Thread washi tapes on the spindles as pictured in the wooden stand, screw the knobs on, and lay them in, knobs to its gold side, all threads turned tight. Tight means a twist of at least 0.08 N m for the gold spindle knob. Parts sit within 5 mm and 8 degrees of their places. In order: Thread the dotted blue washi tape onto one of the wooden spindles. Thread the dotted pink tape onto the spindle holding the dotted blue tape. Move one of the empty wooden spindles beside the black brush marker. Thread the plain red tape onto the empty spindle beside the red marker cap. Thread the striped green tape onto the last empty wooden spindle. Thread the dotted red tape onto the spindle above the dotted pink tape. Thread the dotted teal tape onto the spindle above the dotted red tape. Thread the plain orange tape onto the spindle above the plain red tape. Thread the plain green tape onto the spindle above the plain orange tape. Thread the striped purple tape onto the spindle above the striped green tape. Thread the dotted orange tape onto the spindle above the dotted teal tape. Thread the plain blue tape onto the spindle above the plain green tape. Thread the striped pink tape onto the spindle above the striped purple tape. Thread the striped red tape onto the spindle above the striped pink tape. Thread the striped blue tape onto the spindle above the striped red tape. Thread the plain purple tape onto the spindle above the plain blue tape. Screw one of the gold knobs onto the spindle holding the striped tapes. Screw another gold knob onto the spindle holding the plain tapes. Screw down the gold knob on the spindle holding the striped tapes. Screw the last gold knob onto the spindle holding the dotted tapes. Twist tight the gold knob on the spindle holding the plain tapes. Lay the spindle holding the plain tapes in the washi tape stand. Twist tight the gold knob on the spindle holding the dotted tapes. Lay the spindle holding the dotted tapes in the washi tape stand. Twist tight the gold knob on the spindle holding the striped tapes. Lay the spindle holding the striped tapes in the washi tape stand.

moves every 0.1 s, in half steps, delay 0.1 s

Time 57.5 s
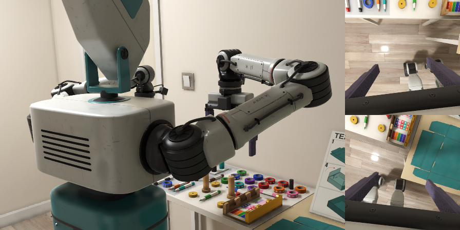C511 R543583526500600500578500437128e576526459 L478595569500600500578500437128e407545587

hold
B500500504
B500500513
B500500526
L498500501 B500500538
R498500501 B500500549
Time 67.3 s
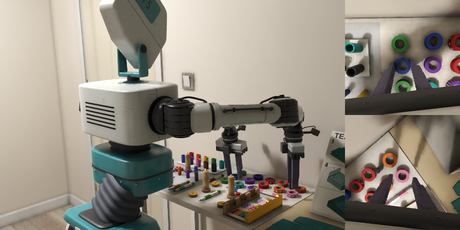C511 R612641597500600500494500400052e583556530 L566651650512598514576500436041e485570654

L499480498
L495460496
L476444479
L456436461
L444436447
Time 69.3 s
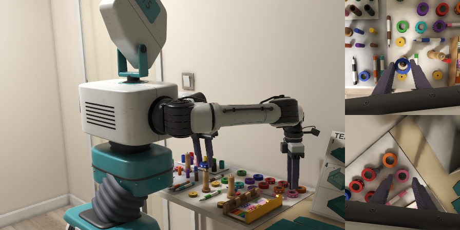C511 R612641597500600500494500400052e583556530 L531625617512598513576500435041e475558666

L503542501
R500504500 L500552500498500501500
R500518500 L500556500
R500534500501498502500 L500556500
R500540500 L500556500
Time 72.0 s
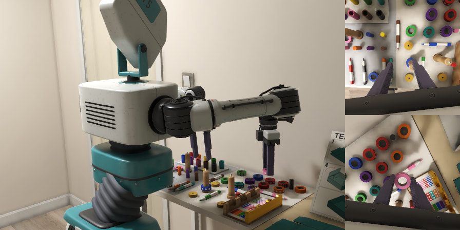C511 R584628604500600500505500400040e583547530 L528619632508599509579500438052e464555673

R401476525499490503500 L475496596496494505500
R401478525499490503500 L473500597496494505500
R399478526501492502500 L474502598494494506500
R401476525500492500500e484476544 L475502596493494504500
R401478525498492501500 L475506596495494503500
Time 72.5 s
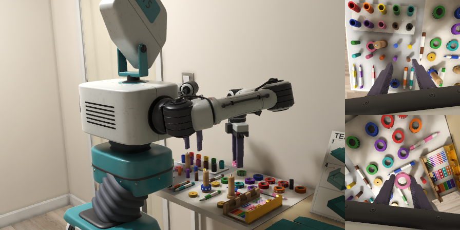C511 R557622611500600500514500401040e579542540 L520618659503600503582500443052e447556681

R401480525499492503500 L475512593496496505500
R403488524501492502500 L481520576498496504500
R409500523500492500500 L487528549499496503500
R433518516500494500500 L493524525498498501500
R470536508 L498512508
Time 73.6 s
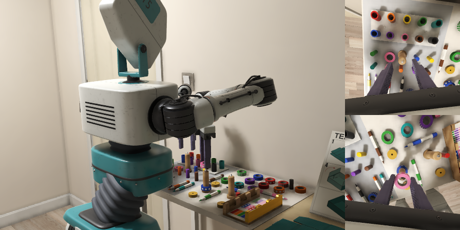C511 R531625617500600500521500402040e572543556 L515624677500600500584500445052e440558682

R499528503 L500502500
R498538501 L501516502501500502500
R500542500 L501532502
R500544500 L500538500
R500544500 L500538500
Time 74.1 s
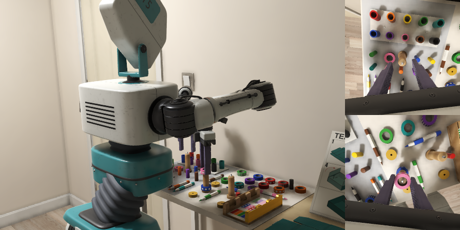C511 R531633617500600500521500402040e572547557 L516628677499600500584501445052e441560682

R500544500 L500536500
R500542500 L500532500
R500532500 L501524502
R500518500 L500516500
R500508500 L500508500
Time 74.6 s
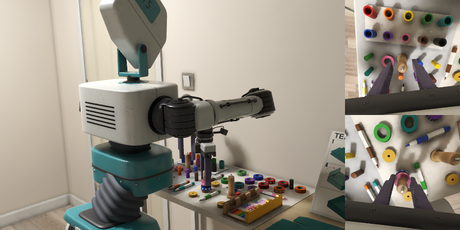C511 R531644617500600500521500402040e572554558 L516637677499600500584501445052e441564682

hold
hold
R500498500500498500512 L499500498500500500466
hold
hold
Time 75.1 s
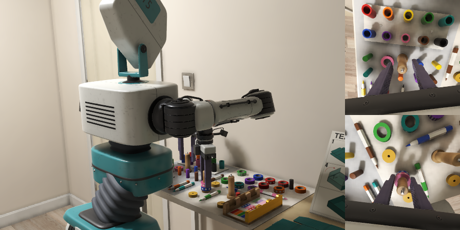C511 R531645617500600500522500402040e572554558 L516638677499600500584501445052e441564681

hold
hold
hold
R500498500 L501496502
R500482500e502482499 L501480502500500500494e500500500
R507464500 L499458498e499478503
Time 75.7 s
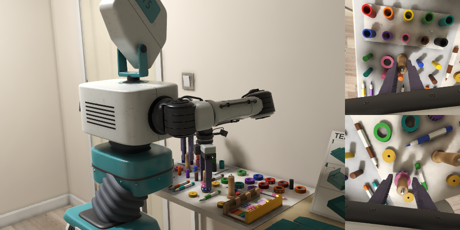C511 R531644617500600500522500402052e572553558 L516637677499600500584501445023e441564681

R540462502 L496434493
R575470505 L495418484
R594484506 L486432455
R601496506 L472456428
R601502506 L466482413
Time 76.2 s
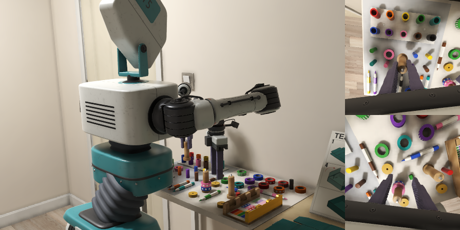C511 R545637618500600500522500402052e575549552 L514621672500600500584500445023e440557682

R601504506 L464506410
R601506506 L469538423
R602506508 L478562441
R599508507 L488562468
R594510506 L496546486
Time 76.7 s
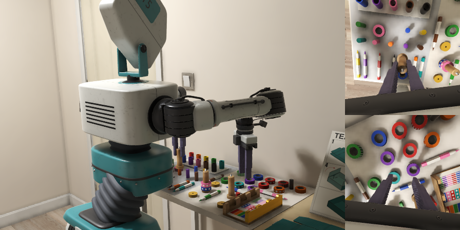C511 R577638620499600500522500402052e577553548 L505628650499600501584501445023e438561682

R572514504 L500526496
R546518503
R522512501
hold
hold
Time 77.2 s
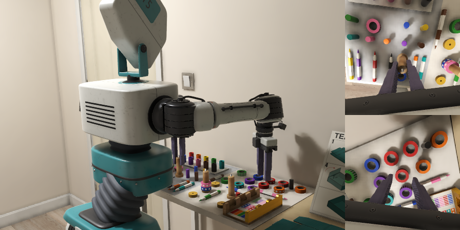C511 R591641621499600500522500402052e577557549 L505633649499600500584501445023e438563682

R499518503500502500500
R498534504499502498500 L500502500
R497540502 L499512498
R498534501 L498520497499498498500
R500526500 L499520498
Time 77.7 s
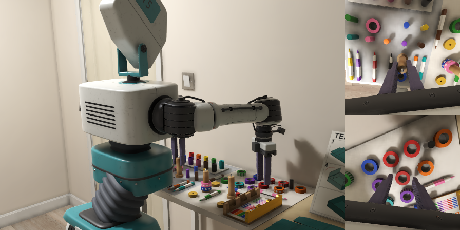C511 R590647622500600499521499402052e576560551 L505634649499600500584501445023e438563682

R500516500 L498514501
R500508500 L500508500
hold
hold
R500500500500500500486 L501500502502500499529
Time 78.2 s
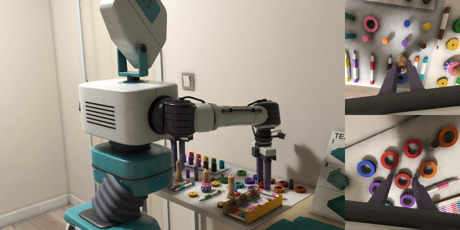C511 R590651622500600500521499402052e575562552 L505637648500600500584500446023e437565682

hold
hold
hold
hold
hold
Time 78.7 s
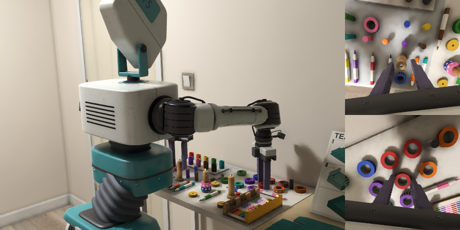C511 R590651622500600500521499402041e575562552 L505637649501600501584500446052e437565682

R500496500 L500496500
R499478498500500500496 L500480500e499484503
R495456496 L500458500
R482432485 L500432500
R463418473e519444457 L507420500500504500500e502482503
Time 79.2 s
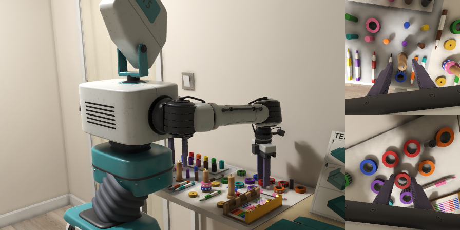C511 R589645621501600500521500402041e577556548 L505630649501600500584500446052e437560683

R448420458e519442445 L543446507505508497500e538472494
R437432451e516454444 L582482515510512494500
R428444447e512462449 L600508516512516493500
R419456448e507464457 L600524516511516491500
R410472453 L601528518510516490500
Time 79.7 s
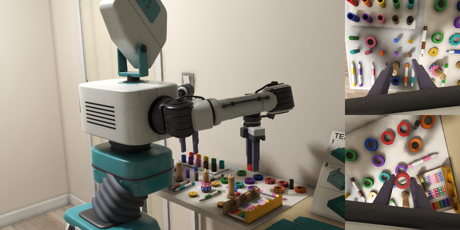C511 R575627610501600501521500402041e581545536 L520621651505600506579500439052e449556680

R410488460 L602530517510516490500
R429506469 L602532517512516489500
R453516479 L602532517512516489500
R477512488 L601532515511516487500
L601532515509516488500
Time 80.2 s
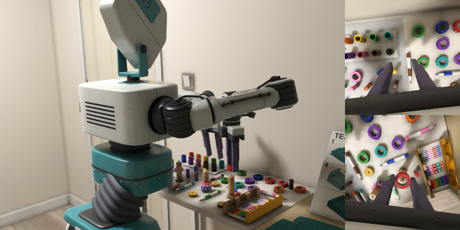C511 R555624600501600500521500402041e582542532 L548629656514598514569500428052e467560671

L599534514509516488500
L591534514509516488500
L569534511507512489500
L544530509507508492500
L523518503
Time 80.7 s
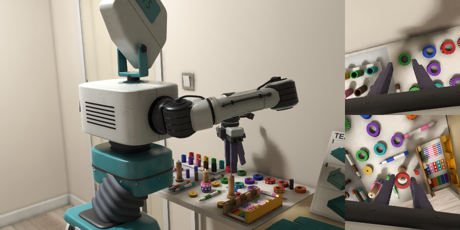C511 R554625600500600499521499402041e582542532 L574639660526595519558500419052e482566658

L507506500501502497500
hold
hold
R497514499501502502500
R497530499
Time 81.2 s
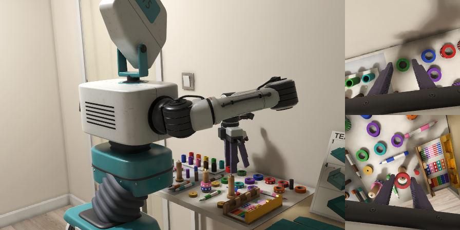C511 R554625600500600500521499402041e582542532 L575640660528594519557500418052e483566658

R500544500502500499500
R500552500 L500504500
R500556500 L500518500
R500556500 L501534502
R500556500 L501540502
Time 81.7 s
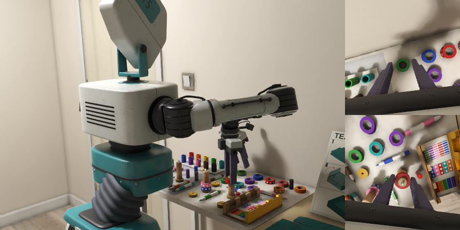C511 R554639600500600500520500402041e582550533 L575643660528594519557500418052e483568657

R500552500 L500536500
R500538500 L498526501
R500520500 L500516500
R500506500 L500508500
hold
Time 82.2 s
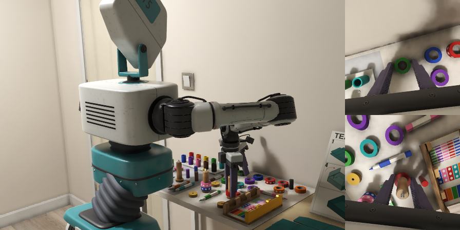C511 R554649600500600500520500402041e582555535 L575650660528594519557500418052e483571655

R500500500
R500500500500500500511e500492504 L500500500500500500486
hold
hold
hold
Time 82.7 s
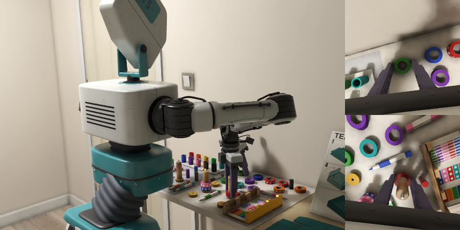C511 R554649600500600500520500402052e582554535 L575651660528594519557500418041e483571655

R500490500 L498488501
R500472500 L496470500
R500446500 L477456497500502500500
R500422500 L448450491500504500500
R498406501 L424450489500504500500
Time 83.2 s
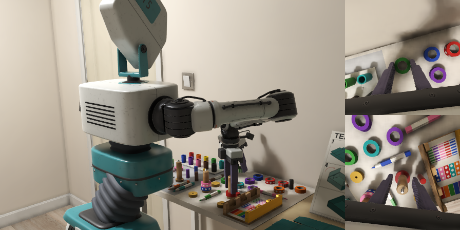C511 R554642599500600501520501402052e582551534 L573645660529594519556500417041e481568659

R500402500 L411454487499504503500
R519424512501502497500 L408460484499504503500
R551462535501508490500 L408462484499506503500
R572498553501512486500e490490538 L406464485
R581520559502512483500 L407466487498504501500
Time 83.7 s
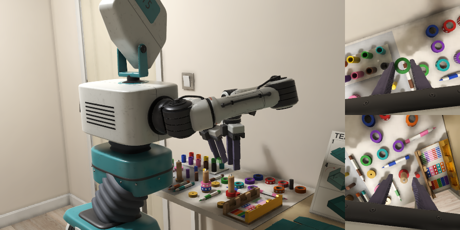C511 R561621605505600502516501401052e581541535 L547631656530594519552500415041e458560677

R583530558502512483500 L406466485498506501500
R582536557502512483500 L406464485499506503500
R582538557503512482500 L406466485499504503500
R580538558503512482500 L406466485499504503500
R579538556501512481500 L408476484499504503500
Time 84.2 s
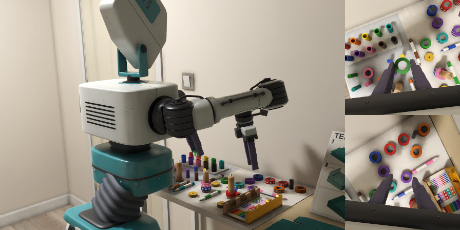C511 R583630621520598501505500400052e576547549 L521621652531593517548500412041e436555683

R578540554501512481500 L413492486499504503500
R566538545502510483500 L437512491
R545534529502508487500 L472532495498502501500
R526524517502504492500 L495532499
R509512508 L500516500
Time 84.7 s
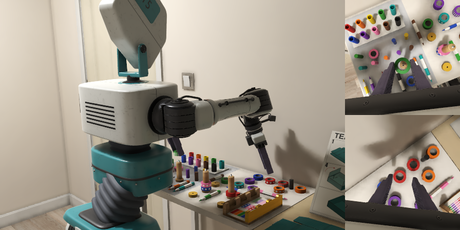C511 R599639632533595498495500400052e570554561 L505622649531594516546500411041e424556684

hold
R500502500
hold
L502508499
L502520499
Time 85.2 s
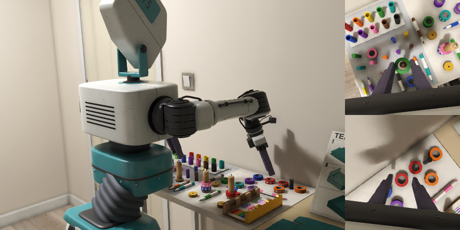C511 R601640633534594499495501400052e569555562 L505624649531594516546500411041e425557684

L502534499
L500548500
R500510500 L500556500
R501526502 L500556500
R499538503 L500556500
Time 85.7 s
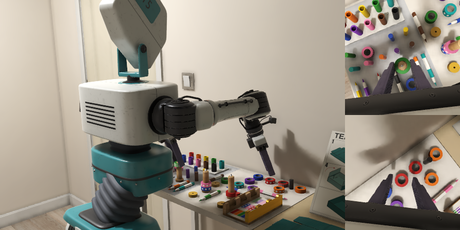C511 R601641633534594499495501400052e569556562 L506635649531594516546500411041e425562683

R498538501 L500556500
R500532500 L500546500
R503520501 L500528500
R500512500 L500512500
hold
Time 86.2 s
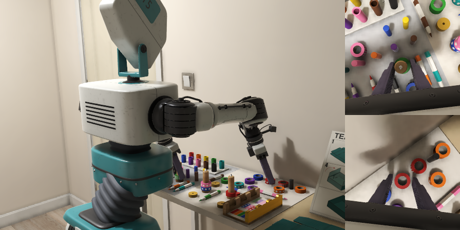C511 R601650633534594499495501400052e567561564 L506648649531594516546500411041e426569682

L500500500501500502500
R500498500500500500486 L500500500501500502511
hold
hold
hold
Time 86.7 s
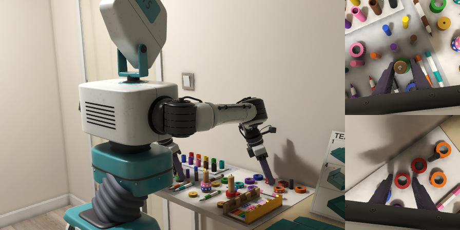C511 R601651633534594499495501400042e567561564 L506648649530594516546500411041e426569682

hold
hold
R500498500 L500496500
R497482499 L500480500
R490462499 L500458500
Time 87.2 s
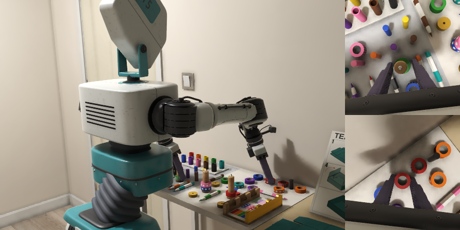C511 R600649633534594499495501400040e568560564 L506646649530594516546500411052e426568682

R465450492500502500500 L500430500498502501500
R438446485500504500500 L497410502498502504500
R419450480498506501500 L484404512497506506500
R412458480498506501500e501456495 L471412526496508509500
R407462480498506501500 L454440548495508512500
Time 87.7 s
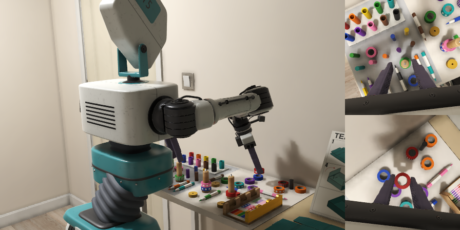C511 R586636630534594498492501400040e570551560 L503625651528595513542500409052e423559684

R406464478498506501500 L439468566495508512500
R406464478 L431492572495510512500
R406464478498504501500 L434508569495510512500
R407464480498506501500 L451520551496506509500
R407464480498506501500 L471526530499504505500
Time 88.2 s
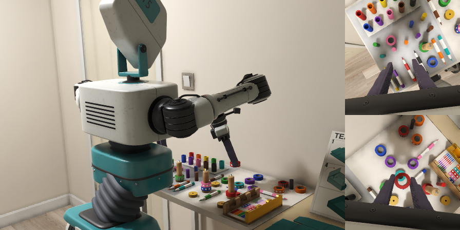C511 R560626624534594496487501401040e569542561 L487620668518598506535499406052e402554680

R406466478500506500500 L486520512
R409470479500506500500 L498506504501500502500
R415484480498504501500 L500500500
R425500483498504501500
R455522489
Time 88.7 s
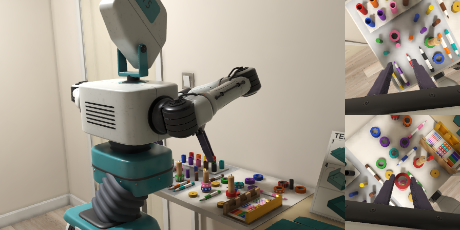C511 R533619617534594494482501402040e561536569 L484623671516598506533500406052e399555679

R486536496
R500526500
hold
hold
hold
R503512501501500502500
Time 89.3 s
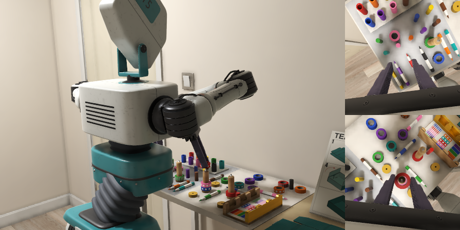C511 R531624617534594494482500402040e560539571 L484623671516598506533500406052e399555679

R503526501
R500540500
R500548500
R500552500
R500550500
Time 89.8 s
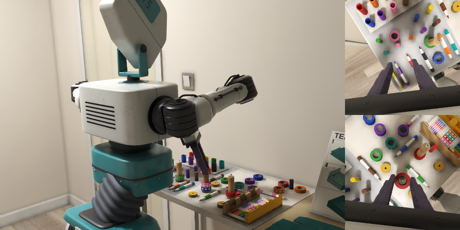C511 R532632617534594494482500402040e560544572 L484623671516598506534500406052e399555679

R500534500
R500518500500500500512
R500508500
hold
R500500500
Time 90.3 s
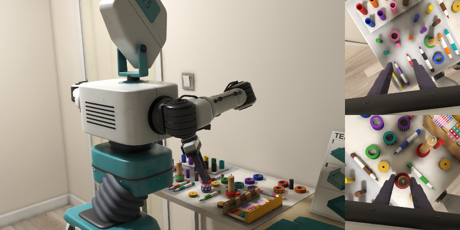C511 R532640617534594494482500402040e559549573 L484623671516598506533500406052e399555679

hold
hold
hold
hold
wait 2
R500496500
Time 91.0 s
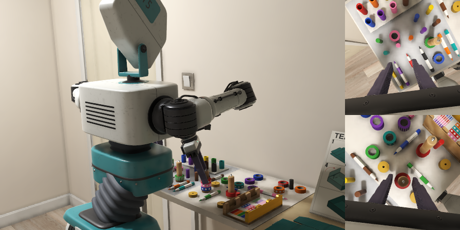C511 R532640617533594494482500402052e559549573 L484623671516598506534500406052e399555679

R500480500
R504460500e503472494
R524440498e516458477
R547430493e528454461 L502498499
R573446490 L509486495e512490505
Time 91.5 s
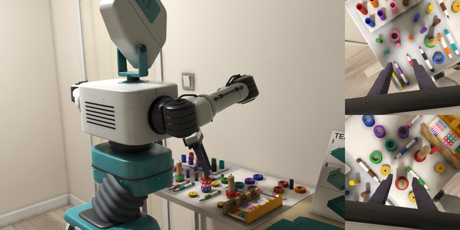C511 R536630617534594494482500402052e561543570 L484623671516598506534500406052e399555679

R592466491 L522476490
R600484488 L548484475501500502500
R602496489 L572500461
R604500488500502500500 L584510454
R601500487 L587516452e604502511
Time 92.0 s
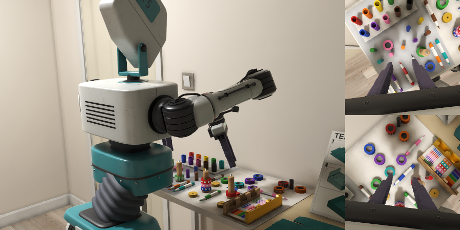C511 R564623614533594494481500402052e573538553 L499621663515599506533501406052e417554683

R602500489 L587520452e606500503
R602500489 L586522453
R602500489 L585522451
R601500487 L585520451
R601502487 L586522453
